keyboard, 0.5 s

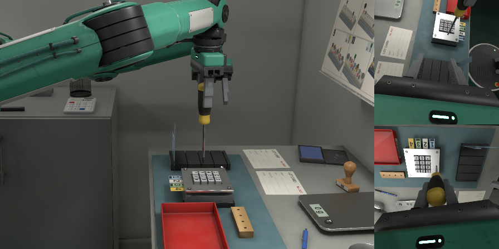R 52 325 1189, 0 100 -1, -28 0 96, 29. L 83 363 1341, 6 71 -70, -100 0 -8, 52. Base. Camera 559, 1 31 95, 100 -3 0

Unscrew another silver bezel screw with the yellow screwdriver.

R> a29 f4 s4 e61 l1 x10
